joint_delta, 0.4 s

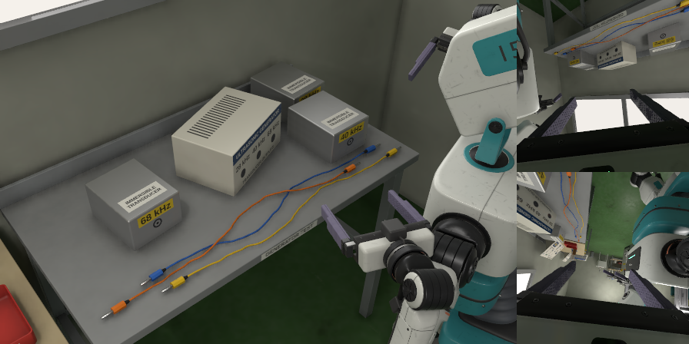R joints 33 67 26 118 -35 93 -22, 270 -226 1191, 9 91 -40, -100 8 -4, 128. L joints -5 53 97 144 -44 90 14, 228 271 1180, 75 -63 -21, 64 77 -4, 128. Torso joints 287. Base. Camera -61 1020 1919, 44 -62 -64, -82 -58 0

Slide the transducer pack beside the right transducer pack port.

R501501492496498499495500 L498500492501494496497500 B513500484
